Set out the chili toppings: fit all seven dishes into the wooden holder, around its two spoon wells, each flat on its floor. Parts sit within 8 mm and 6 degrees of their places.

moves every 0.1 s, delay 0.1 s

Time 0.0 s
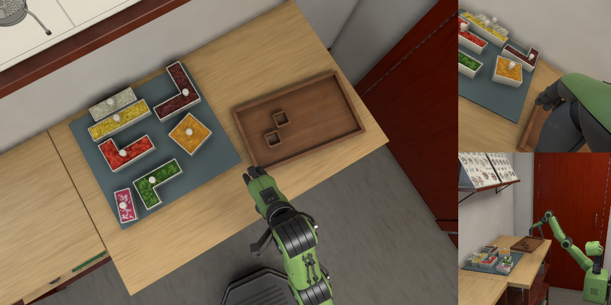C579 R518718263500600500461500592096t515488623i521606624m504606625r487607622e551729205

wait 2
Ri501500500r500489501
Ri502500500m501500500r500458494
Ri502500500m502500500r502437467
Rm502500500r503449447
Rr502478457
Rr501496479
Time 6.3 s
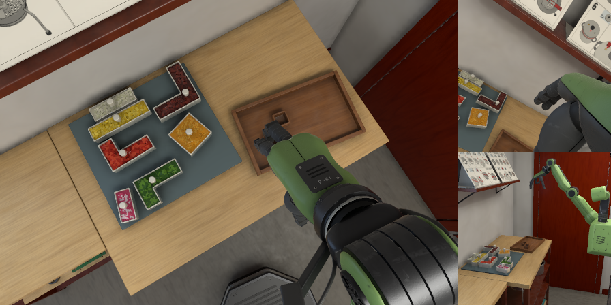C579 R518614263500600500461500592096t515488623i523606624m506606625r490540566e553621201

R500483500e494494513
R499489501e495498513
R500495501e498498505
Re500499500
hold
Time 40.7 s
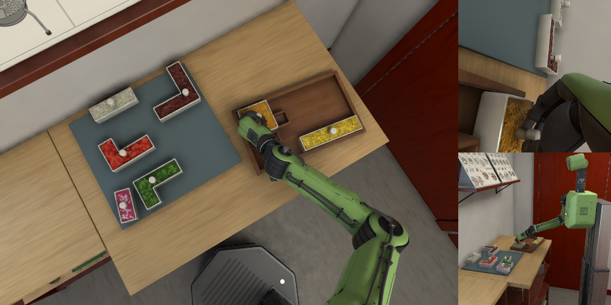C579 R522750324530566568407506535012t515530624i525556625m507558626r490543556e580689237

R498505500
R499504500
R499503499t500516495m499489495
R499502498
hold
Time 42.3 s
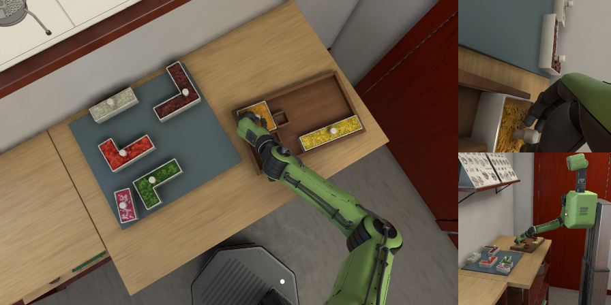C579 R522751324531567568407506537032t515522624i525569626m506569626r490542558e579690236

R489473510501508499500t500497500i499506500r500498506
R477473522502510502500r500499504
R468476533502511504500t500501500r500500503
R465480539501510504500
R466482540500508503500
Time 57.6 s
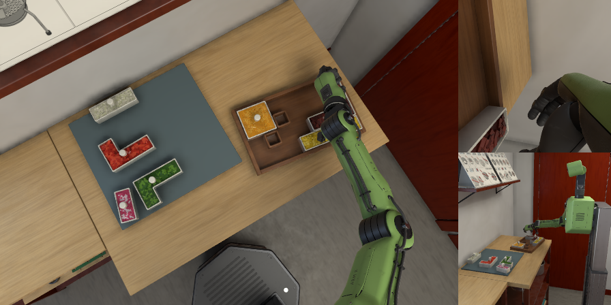C579 R581744355563562548442496581041t515519624i524575625m507575626r490540566e581696243

R488496522497504498500
R494497511i500499500
hold
R500500500500500500500
hold
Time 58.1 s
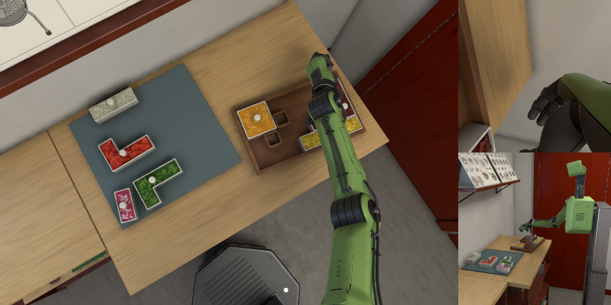C579 R578743360565562543445500583041t515519624i524574625m507575626r490540566e571695250

hold
hold
B500500505
R500499499 B500500515
B500500528
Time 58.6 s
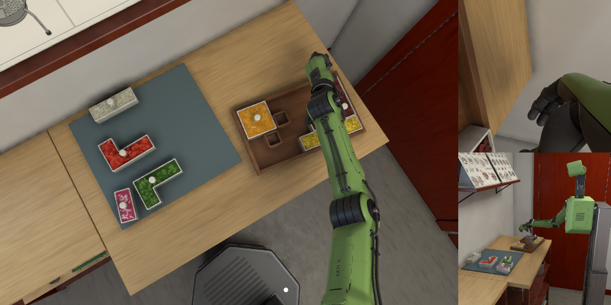C579 R576743361565562544444500583041t515519624i524574625m507575626r490540566e571695250

R498499500 B500500540
R497500501 B500500550
B500500559
B500500566
R499499499 B500500572
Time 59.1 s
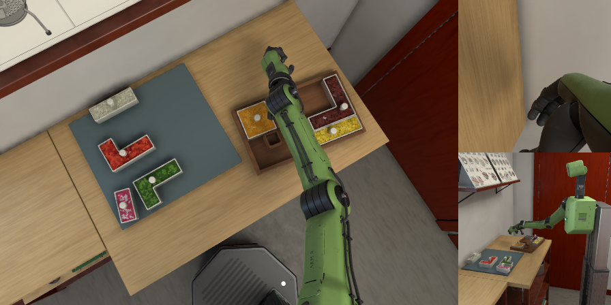C579 R539743368556562554431500572041t515519624i524574625m507575626r490540566e555696257

B500500577
B500500580
R499500500 B500500580
B500500580
B500500578
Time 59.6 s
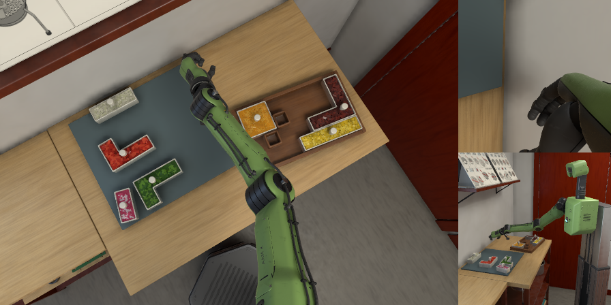C579 R476743364538562568413500549041t515519624i524574625m507575626r490540566e524696262

B500500574
B500500569
B500500562
B500500553
R501500500 B500500543
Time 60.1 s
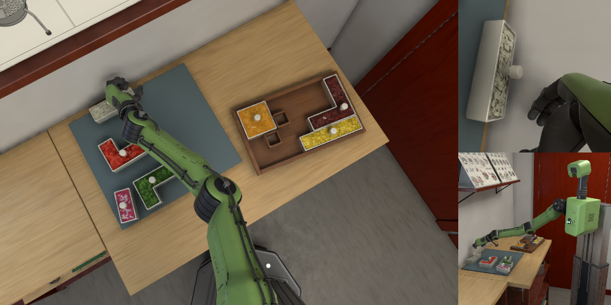C579 R423743346520562575403500526041t515519624i524574625m507575626r490540566e494696260

R502500500 B500500533
B500500522
B500500510
R502500501
hold
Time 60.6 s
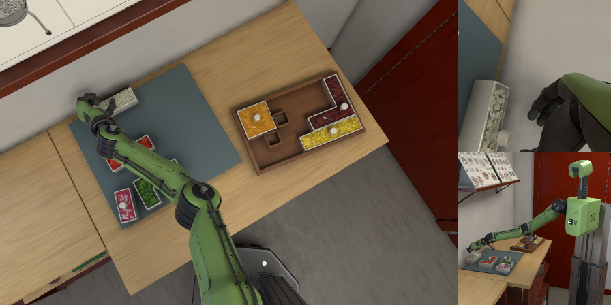C579 R407743337513562577401500517041t515519624i524574625m507575626r490540566e483696256

hold
hold
hold
R503512500500499500500t500505500i500496500m500494499
R506523500499498500500
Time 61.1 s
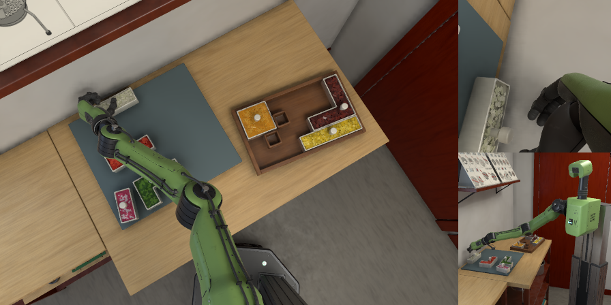C579 R407744338513562577401499517041t515519624i524574625m507574626r490540566e483696256

R505525500499498500500i500496500m500495500
R501518500499498500500t500504500i500496500m500496500
R499510499i500496500m500496500
Rt500504500i500496500m500495500
Rt499504500i500496500m500496500
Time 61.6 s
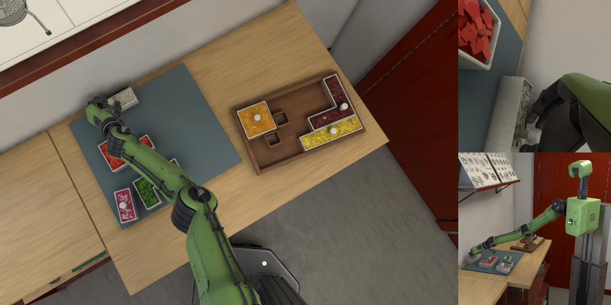C579 R409753338511563577401500514026t516525624i524567625m507566625r490540566e480697254

Rt499504500i500496500m500496500
Rt500504500i500496500m500495500
Rt500504500i500496500
Rt500502500i500496500m499500500
Rt500499500i500496500m500501500
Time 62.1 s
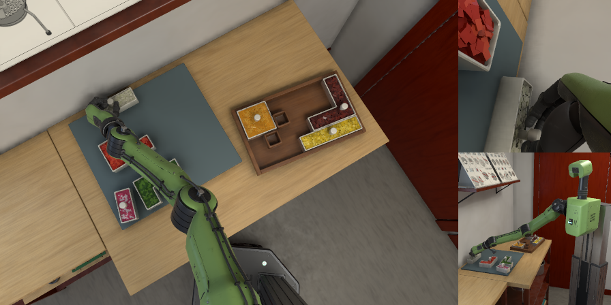C579 R408753338511563577401500514016t515530625i524560625m506561626r490540566e480697254

Ri500496501
Ri500496500
Ri500494500
Rt500504499i500497499m500498499
R501500500t501511498i499495498m499495498r500500499
Rt502517495i498492496m499492497r500500497
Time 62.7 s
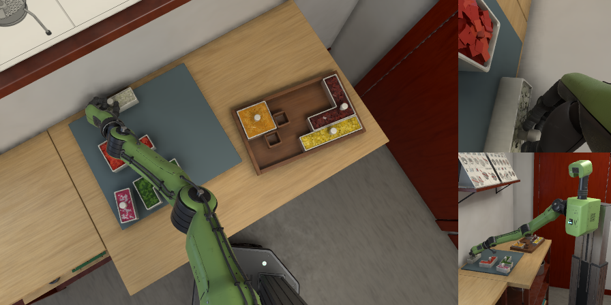C579 R408753338511563577401500514014t515529624i524556626m507561625r490540566e480697254

Rt501512497i498494497m500494498
Ri498493498m500494498r500500497
R500498500t501511497r500500497
R500488499500502500500
R500475497500504500500r500500497
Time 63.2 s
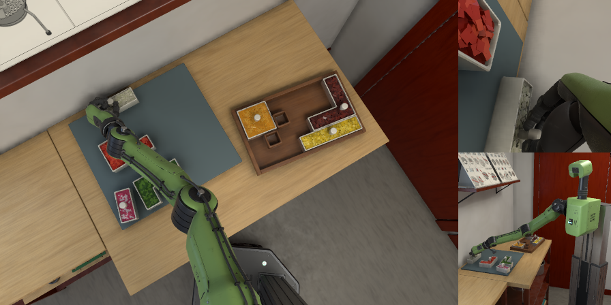C579 R409752337512564576401500515012t515531624i523556626m506560625r490540561e481697255

R500460490500506500500t501512497i499492497r500501497
R502452482500507500500
R511459470500506500500t501514496m500493497r500501498
R521474460500504500500t501516495i498492497m500492497r500501498
R532490458501498500500t501517494i498491496
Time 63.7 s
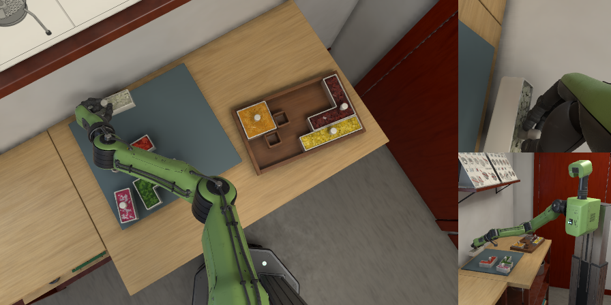C579 R413733326519563575403500525012t515531624i524555626m507560625r490542557e497695261

R538498465502493501500r500501499
R537502480501487501500m499492496r500501499
R529502496500483500500
R519502508498483497500
R511501514496485495500
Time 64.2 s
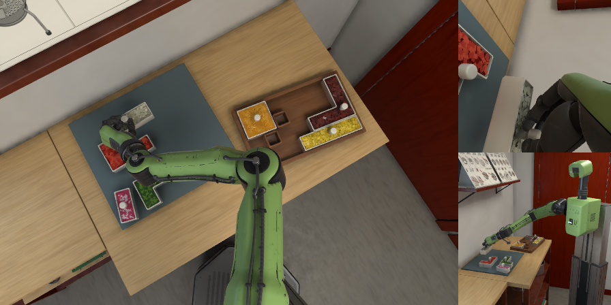C579 R428732318501562578400500502011t515531624i524555625m506560625r490543555e517668274

R505500511496491496500
hold
R502499501
hold
hold
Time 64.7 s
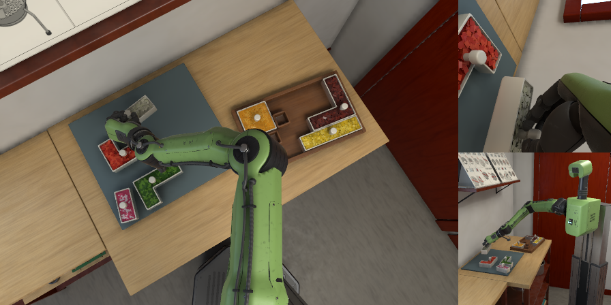C579 R429733321497565576400503494011t515531624i524555625m506560625r490543555e514657277

B500500495
B500500485
B500500470
R502499500 B500500457
B500500446
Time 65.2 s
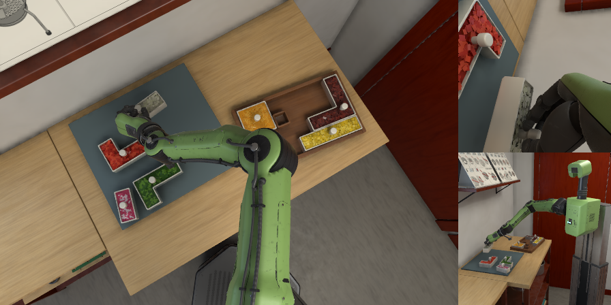C579 R442733328504565576400504502011t515531624i524555625m506560625r490543555e523656277

Rt500517495i498493497 B500500437
R501499500 B500500430
B500500425
B500500423
B500500422
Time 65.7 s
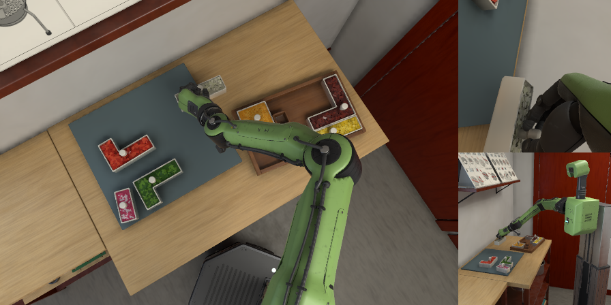C579 R491733342523565572404504527011t515532624i524555625m506560625r490543555e556656272

B500500424
B500500429
B500500437
R499499499 B500500447
B500500458
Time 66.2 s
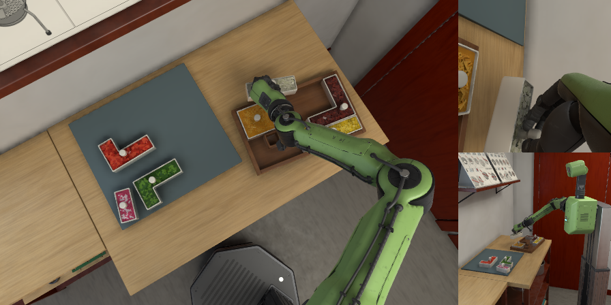C579 R536733343539565565413504548011t515532624i524555625m506560625r490543555e581656262

B500500469
R498498499 B500500483
hold
R497499499
hold
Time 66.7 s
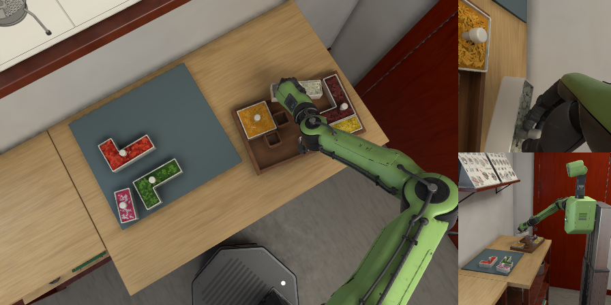C579 R550732341544565562417503555011t515532624i524555625m506560625r490543555e591656255

hold
hold
R497500503500493498500
R495503505500486497500
R498510503499483497500
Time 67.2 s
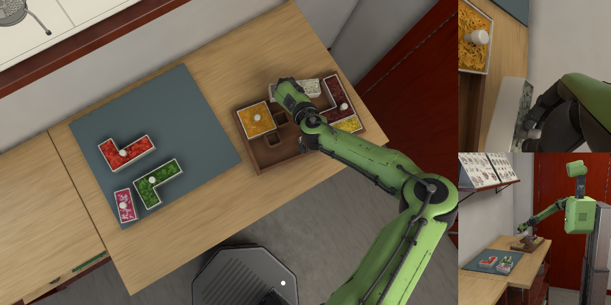C579 R549733342540564565413505549011t515532624i524555625m506560625r490543555e591657255

R502517498499483498500
R505521496500487500500
R505520495500492503500
R502512496500496503500
hold
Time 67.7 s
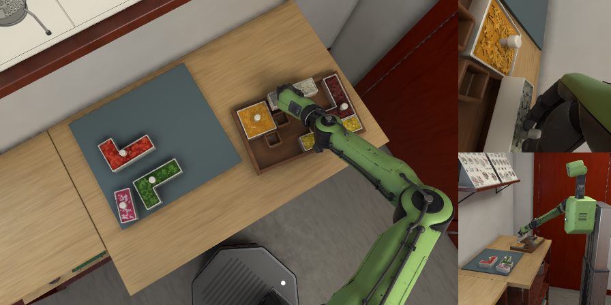C579 R550742341524565572404505528011t515532624i524555625m506560625r490543555e593666250

hold
hold
R500500499t499516495i498493498m500491496
R501502499
R501505499501500501500
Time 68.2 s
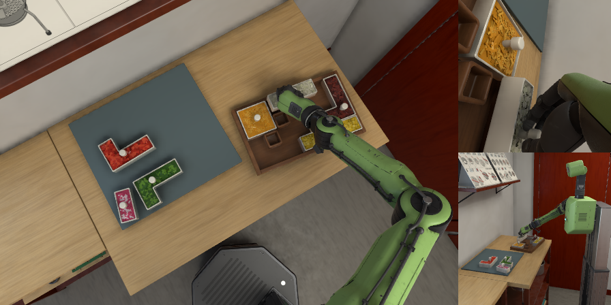C579 R549743341524565572404505527011t515532624i524555625m506560625r490543555e593668249

R500507499
R499508498502500501500
R499507498
R499505498
R500503497
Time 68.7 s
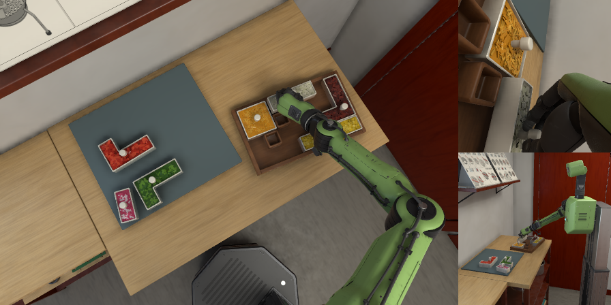C579 R550747341523564573404503528011t514531624i524555625m507560625r490543555e593674247

R500505498
R500507498501500500500t500517494
R499508499502500501500
R498509500502500501500
R498508500
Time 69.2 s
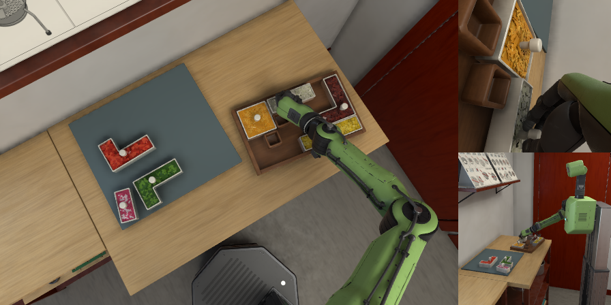C579 R549751340523563575404502528011t514532624i524555625m507560625r490543555e591680244

R498505500502500500500
R498504500
R499504500
hold
hold
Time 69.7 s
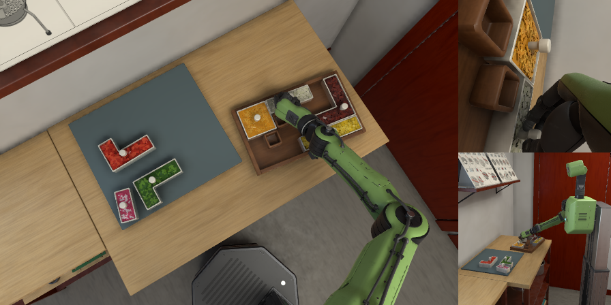C579 R549753340523561576404501528011t514532624i524555625m507560625r490543555e590684243

R499500500500500500500
hold
Rt501513496i498495498m499493496
R500500500t500504499i500499500m500497499
R500499500t500499500i500501500m500501500
Rt500498500i500502500m500502500
R500499500t500497500i500504500m500503500
R500498500t500496500i500504500m500504500
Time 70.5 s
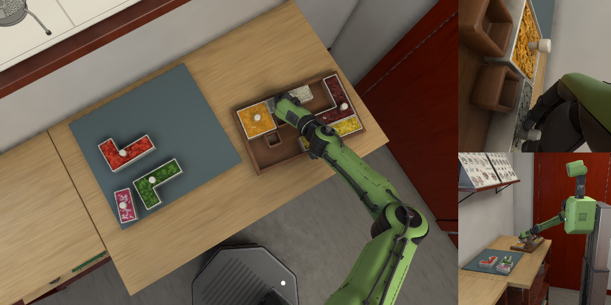C579 R549753340522561576404501528015t514529624i524556626m507562625r490543555e590684243

R499496500t500489500i500514500m500511500r500498505
R497486501500503497500t500491500i501520499m500511500r500499505
R491477500500506494500i499515499r500499505
R472475496501505497500t501498500i499506500r500499506
R454481489503502502500i499499500
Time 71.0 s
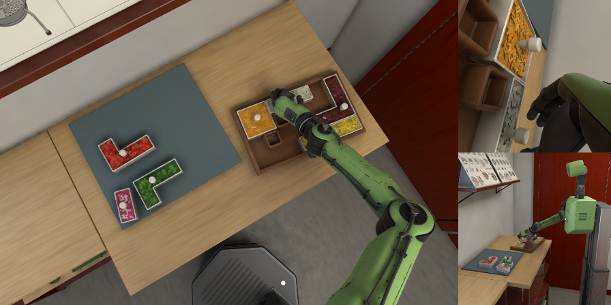C579 R547748341528560575405505532041t514519624i524576625m507574625r490541560e591679245

R444490482503500504500r500499504
R442497478502499504500
R443501477501499503500
R443502477501498503500
R442502478500498502500
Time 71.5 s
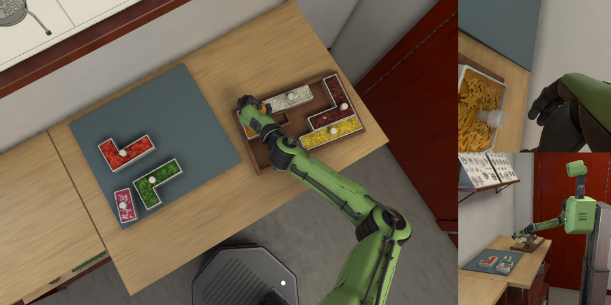C579 R517743330526559577406499533041t515518624i523575625m507575625r490540566e579699238

R442501478499497501500
R442500479499496501500
R442500479498495501500
R442501480498494501500
R442501480498493500500
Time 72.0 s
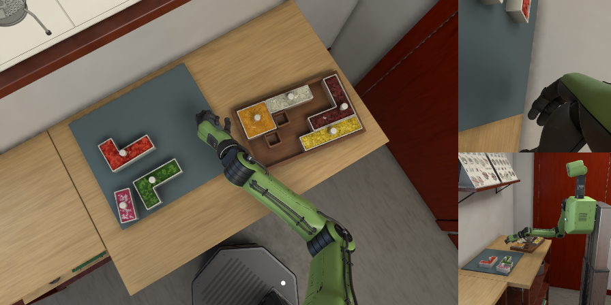C579 R486743320520561577404497527041t515518624i523575625m507575625r490540566e553717230

R442500480498493500500
R441500480498492500500
R441500480498492500500
R441500480498491500500
R442500479498491500500
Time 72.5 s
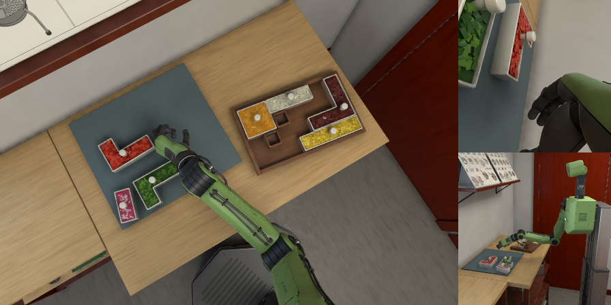C579 R458743311510563577401499514041t515518624i523575625m507575625r490540566e531722225

R443500478498491500500
R445499478498491500500
R448499479498491499500
R458499482499492499500
R469498485500494500500
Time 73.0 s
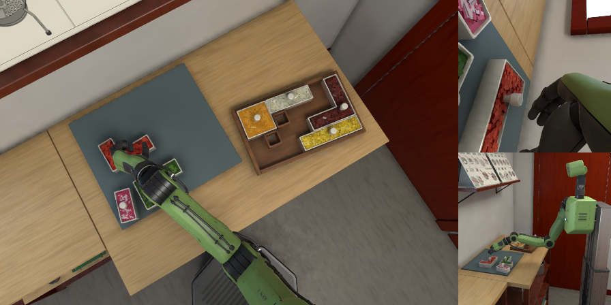C579 R429743301498566575400500498041t515518624i523575625m507575625r490540566e508719220

R483499491
R494499496
hold
R499500499500500500500
R500502499t500504500i500497500m500496500
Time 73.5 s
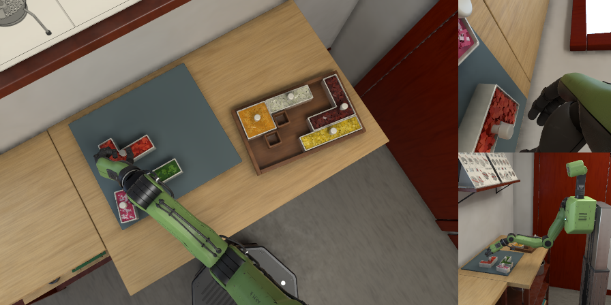C579 R420743297494566575400500492041t515519624i523575625m507575625r490540566e502717219

R500512499t500505500i500496500m500495500
R500523499t500505500m500495500
R500525499t500504500i500496500m500495500
R500519499t500504500i500496500m500495500
R500510499t500504500m500495500
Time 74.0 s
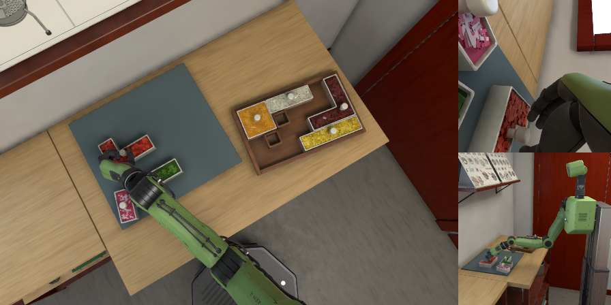C579 R420750297494566575400500492031t515524624i523570625m507569625r490540566e502717218

Rt500504500i500496500m500495500
Rt500504500i500496500m500495500
Rt500504500i500496500m500495500
R500500500t500504500i500496500m500495500
Rt500499500i500496501m500494500
